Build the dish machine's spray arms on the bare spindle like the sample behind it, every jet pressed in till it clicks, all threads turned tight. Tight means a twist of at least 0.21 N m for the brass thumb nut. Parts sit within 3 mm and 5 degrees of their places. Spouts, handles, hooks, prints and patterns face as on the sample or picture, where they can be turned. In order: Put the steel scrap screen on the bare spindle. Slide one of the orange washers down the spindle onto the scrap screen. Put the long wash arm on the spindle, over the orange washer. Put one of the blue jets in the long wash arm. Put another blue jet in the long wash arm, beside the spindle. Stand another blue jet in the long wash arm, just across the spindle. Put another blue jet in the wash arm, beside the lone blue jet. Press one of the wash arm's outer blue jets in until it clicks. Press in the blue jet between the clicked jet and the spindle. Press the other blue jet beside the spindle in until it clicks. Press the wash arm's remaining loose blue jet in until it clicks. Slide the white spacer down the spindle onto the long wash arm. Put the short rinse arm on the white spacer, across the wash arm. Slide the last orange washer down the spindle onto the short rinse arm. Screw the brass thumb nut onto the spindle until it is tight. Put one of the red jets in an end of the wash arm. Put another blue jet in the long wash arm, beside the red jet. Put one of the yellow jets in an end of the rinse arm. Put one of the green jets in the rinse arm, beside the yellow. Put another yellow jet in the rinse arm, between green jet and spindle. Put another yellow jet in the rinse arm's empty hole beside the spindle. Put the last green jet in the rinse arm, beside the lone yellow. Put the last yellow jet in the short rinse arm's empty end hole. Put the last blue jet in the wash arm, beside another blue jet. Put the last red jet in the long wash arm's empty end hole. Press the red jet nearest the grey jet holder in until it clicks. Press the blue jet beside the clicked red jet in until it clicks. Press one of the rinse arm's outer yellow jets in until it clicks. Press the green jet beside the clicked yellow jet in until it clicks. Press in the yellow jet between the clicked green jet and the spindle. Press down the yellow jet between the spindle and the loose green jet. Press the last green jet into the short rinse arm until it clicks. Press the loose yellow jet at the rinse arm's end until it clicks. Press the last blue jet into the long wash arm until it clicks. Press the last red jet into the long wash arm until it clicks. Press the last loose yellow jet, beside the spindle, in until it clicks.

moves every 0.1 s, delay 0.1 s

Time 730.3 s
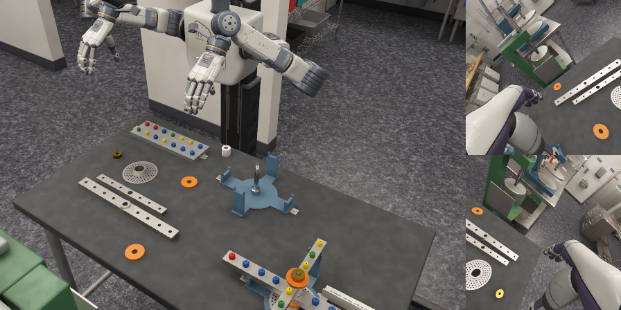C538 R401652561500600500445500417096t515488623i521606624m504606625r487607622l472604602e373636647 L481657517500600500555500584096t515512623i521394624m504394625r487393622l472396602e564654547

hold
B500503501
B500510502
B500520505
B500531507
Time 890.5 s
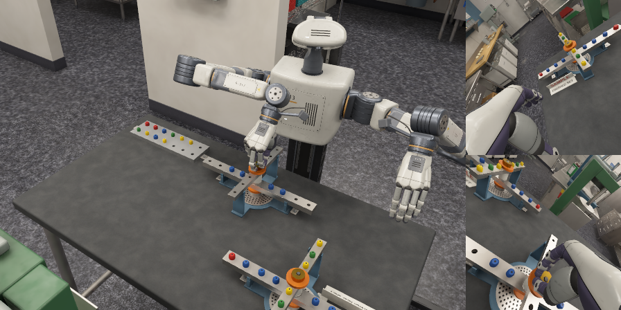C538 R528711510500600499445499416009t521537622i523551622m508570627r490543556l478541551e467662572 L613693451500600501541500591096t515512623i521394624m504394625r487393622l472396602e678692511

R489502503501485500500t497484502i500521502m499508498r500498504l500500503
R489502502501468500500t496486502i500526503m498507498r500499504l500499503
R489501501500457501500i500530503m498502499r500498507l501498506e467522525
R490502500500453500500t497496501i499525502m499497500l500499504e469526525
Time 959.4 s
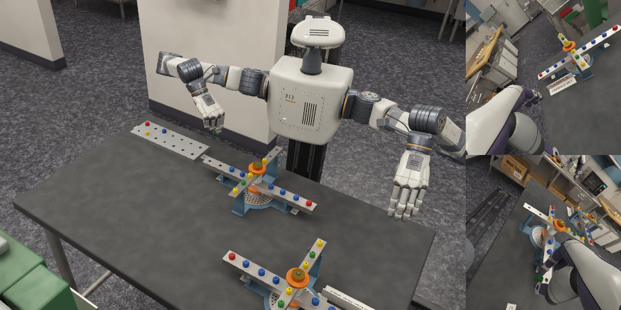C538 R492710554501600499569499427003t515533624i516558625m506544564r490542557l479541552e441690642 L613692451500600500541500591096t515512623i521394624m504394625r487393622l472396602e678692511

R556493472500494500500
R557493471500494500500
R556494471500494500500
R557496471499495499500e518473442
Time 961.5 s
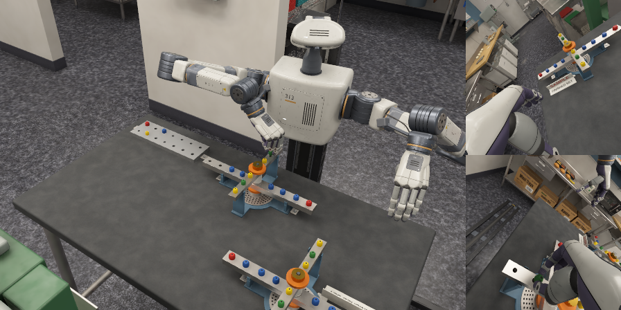C538 R537712528501600498580499439003t515533624i516558625m506544564r490542557l479541552e451668592 L613692451500600500541500591096t515512623i521394624m504394625r487393622l472396602e678692511

hold
hold
hold
R500499500t500504499i500496499
R500498500t501500500i500499500
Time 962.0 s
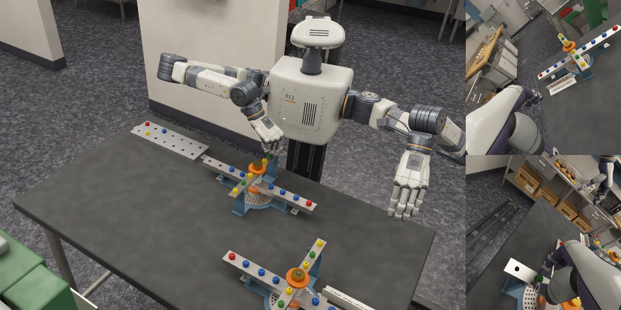C538 R537714528501600499580498439003t515533624i516558625m506544564r490542557l479541552e451669592 L613692451500600500541500591096t515512623i521394624m504394625r487393622l472396602e678692511

R500497500t500498500i500502500
R500495500t500496500i500504500
R497487501t500492500i500510500m500500502r500500502l500499502
R492479504i499509500l500499503
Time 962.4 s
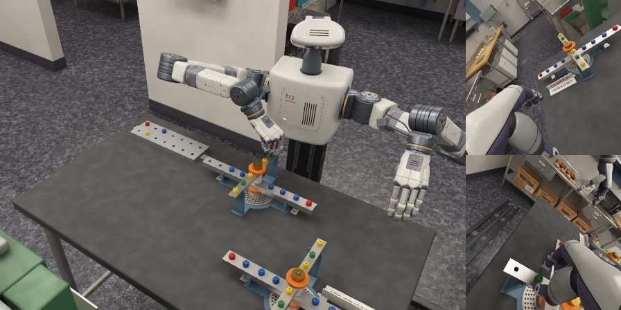C538 R537713528501600499580498439006t515530624i516560626m506544564r490542557l479541552e451669592 L613692451500600500541500591096t515512623i521394624m504394625r487393622l472396602e678692511

R475479513t500497500i499506500m500499507r500498506
R458486522r500499505l501498503e480511541
R445495528m500501504r500500504l501498503e476519553
R442500529i500499500m500500502r500500502l501499503e478523556
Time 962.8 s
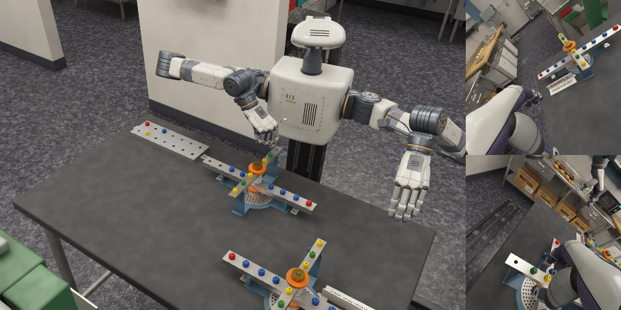C538 R529706533501600498579498439016t515525624i515569626m506543570r490540562l478539555e447670600 L613692451500600500541500591096t515512623i521394624m504394625r487393622l472396602e678692511

R442503529m500500502r500500502e482527556
R443505529m500500502e487527555
R443507529m500500502r500500502l500500501
R443508529
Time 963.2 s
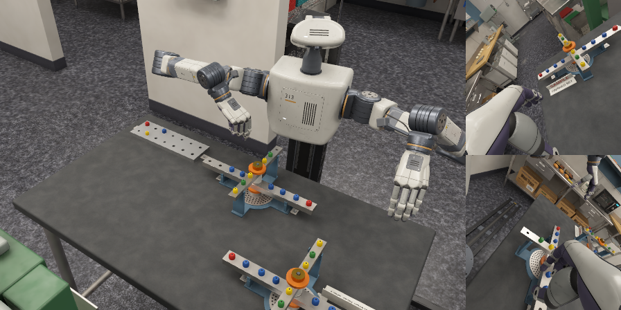C538 R508706544501600498580498439015t515525624i515569626m507543573r490541565l479538558e441680622 L613692451500600500541500591096t515512623i521394624m504394625r487393622l472396602e678692511

R443509528l500501501
R443510528
R443511528
R443511528
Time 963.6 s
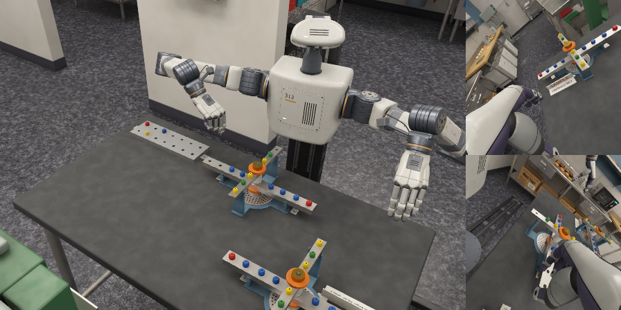C538 R487710556501600498580498439015t515525624i515568626m507543574r490541566l478539559e440690641 L613692451500600500541500591096t515512623i521394624m504394625r487393622l472396602e678692511

R444512528
R444512528
R444513528
R444514528
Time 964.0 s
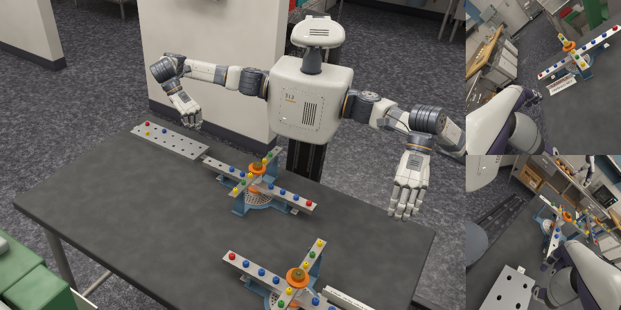C538 R466714567501600498580498439015t515525624i515568626m507543574r490541566l478539559e444697655 L613692451500600500541500591096t515512623i521394624m504394625r487393622l472396602e678692511

R444515528e508510517
R445516527e507508512
R445518527e505507509
R445519526e504503506
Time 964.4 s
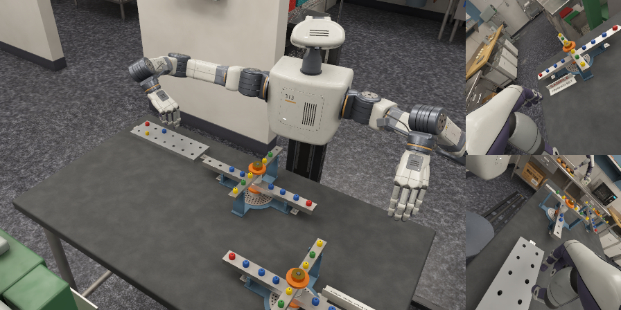C538 R445720579501600498580498439015t515525624i515568626m507543574r490541566l478539559e447700662 L613692451500600500541500591096t515512623i521394624m504394625r487393622l472396602e678692511

R447522526e502503503
R450526525
R464529518
R480528510
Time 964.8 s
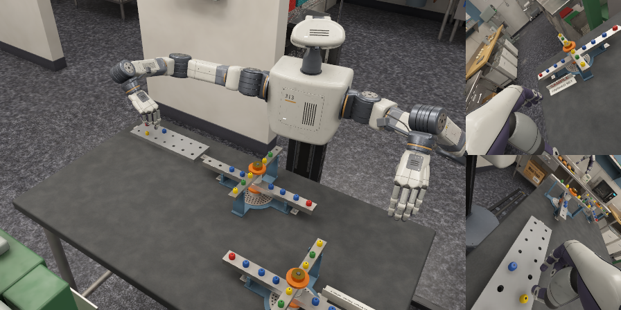C538 R425728589501600498580498439015t515525624i515568626m507543574r490541566l478539559e448701664 L613692451500600500541500591096t515512623i521394624m504394625r487393622l472396602e678692511

R493519503
hold
hold
hold
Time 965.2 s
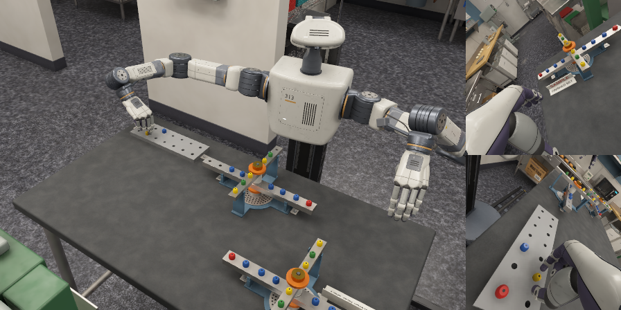C538 R420736592501600499580498440015t515525624i515568626m507543574r490541566l478539559e449702665 L613692451500600500541500591096t515512623i521394624m504394625r487393622l472396602e678692511

hold
R502504500t500505500i500494500
R503508500
R503508500t500505500i501493500
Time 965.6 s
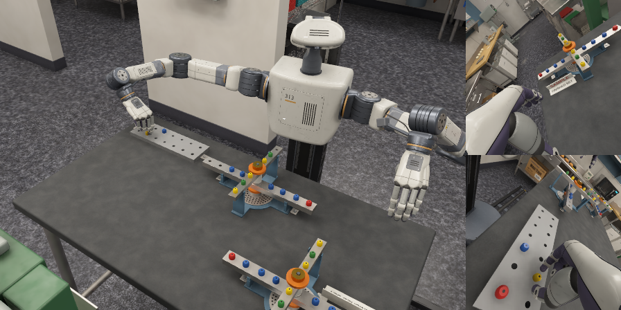C538 R421736592501600499580499440012t515527624i515566626m507543574r490541566l478539559e449702665 L613692451500600500541500591096t515512623i521394624m504394625r487393622l472396602e678692511

R501504499500501500500t500504500i501493500
Rt500504500i501494500
R500502500t500505500i501493500
Rt499501499i500496499
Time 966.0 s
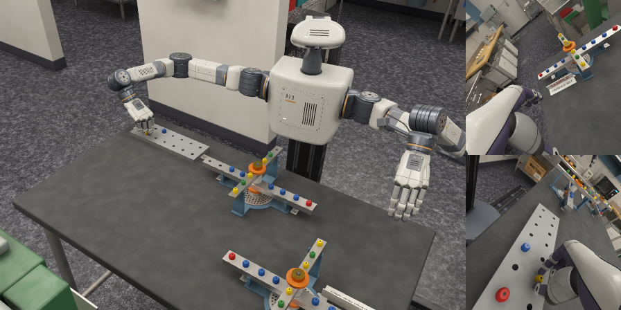C538 R421737592501600499579499439005t515531625i516559626m507543574r490541566l478539559e449702665 L613692451500600500541500591096t515512623i521394624m504394625r487393622l472396602e678692511

Rt500506498i501493497r500500499
Rt501511496i502489495m500500497r500500497l501500497
Rt501514496i502487495
Rt502514496m500500497r500500497
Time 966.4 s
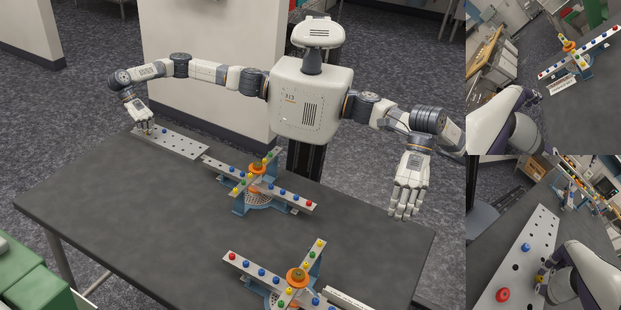C538 R421737592501600499579499439003t515532624i516557625m507543572r490541565l479539558e449702666 L613692451500600500541500591096t515512623i521394624m504394625r487393622l472396602e678692511

R500501500t502511497i502489496m500500497r500500497l501501498
R499500500t502510498i502490497m500500497l501501498
R499498500t502509498i502491497m500500497r500500497l500500498
Rt502508498i501492497m500500497r500500497l500500498
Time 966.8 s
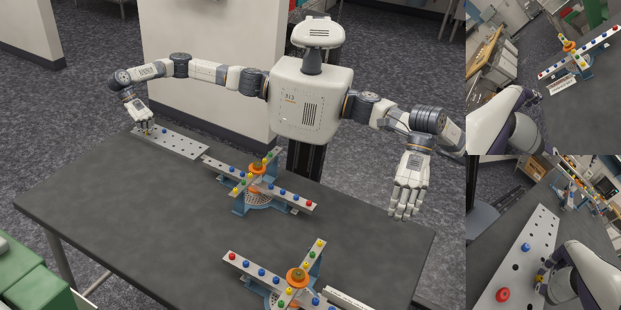C538 R421737592501600499579499439003t515532624i517557626m507544569r490541562l479540555e449702665 L613692451500600500541500591096t515512623i521394624m504394625r487393622l472396602e678692511

R500491500m500500497l500500498
R500482501t501507498m500500497r500501497l500501498
R506475498i501492498m500500497
R517476493500499500500m500501498l500501499
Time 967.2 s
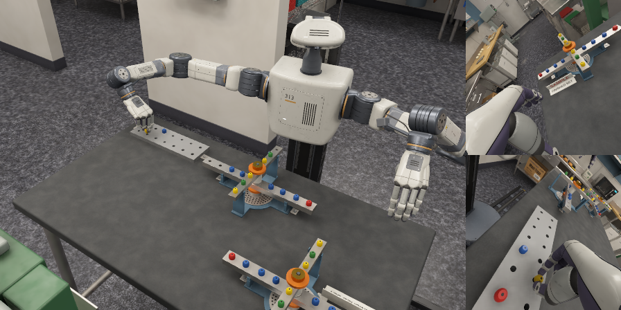C538 R421733592501600499579499439003t515532624i516557625m507544565r490541558l479540552e449702665 L613692451500600500541500591096t515512623i521394624m504394625r487393622l472396602e678692511

R532479487i501493498r500501499
R543481483500498500500
R551482480500498500500
R553483479500498499500
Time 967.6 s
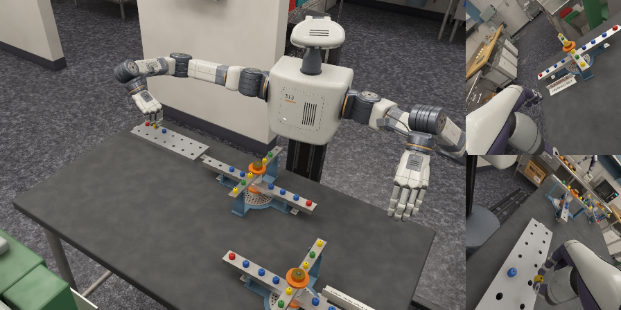C538 R433725586500600499580499440004t515532624i516557626m507545564r490542557l478541552e449701665 L613692451500600500541500591096t515512623i521394624m504394625r487393622l472396602e678692511

R554485479500498499500
R554486479500498499500
R555487478500498500500
R555487478500498500500
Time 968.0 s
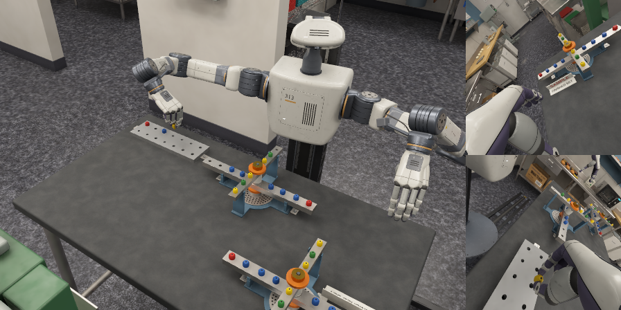C538 R453719578501600499582499442004t515532624i516557626m507545564r490542557l478541552e448700663 L613692451500600500541500591096t515512623i521394624m504394625r487393622l472396602e678692511

R555487478500498499500
R554488479500498499500m500500501
R555488478499498499500
R555489478499498500500t502507498e492484469
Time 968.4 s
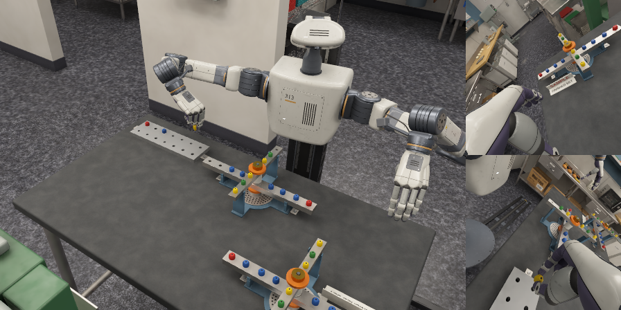C538 R474715569500600500583499444004t515532624i516557626m507545564r490542557l478541552e444697656 L613692451500600500541500591096t515512623i521394624m504394625r487393622l472396602e678692511

R555489478499498499500e493479466
R554490478500498499500
R555491478500498499500
R555491478500498500500
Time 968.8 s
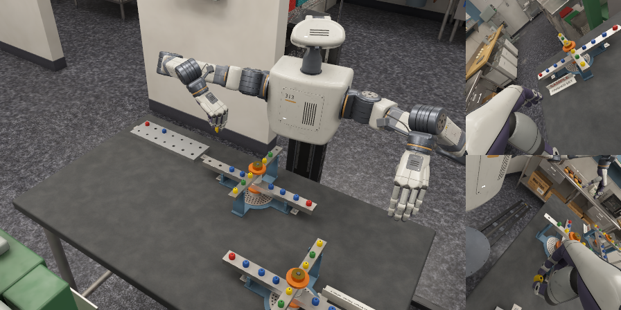C538 R494710560501600499585499447004t516532624i517557626m507545564r490542557l478541552e441690643 L613692451500600500541500591096t515512623i521394624m504394625r487393622l472396602e678692511

R556491478
R555492478499498500500e505473449
R555493478499498499500e510472448
R556495478500498499500e514471447
